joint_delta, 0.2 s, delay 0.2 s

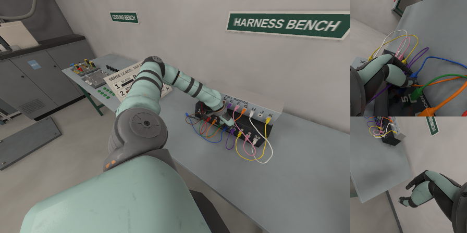R joints 35 76 12 116 127 -114 27, 420 -353 353, 17 -18 -97, 72 70 0, 15, tips 13 20 104, 13 59 105, 5 36 62. L joints 65 83 -88 105 118 -27 -47, 461 301 58, 18 8 -98, -38 92 0, 2, tips 13 -27 105, 14 -47 106, 6 -37 54. Torso joints 297. Base. Head 62 44. Camera 68 72 577, 28 63 -72, 88 -47 -6

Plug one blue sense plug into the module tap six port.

R502499497499499500500501t500500500i500500500m500500500 L496494509484518489487498t500489497i501510497m500500501 B500500500
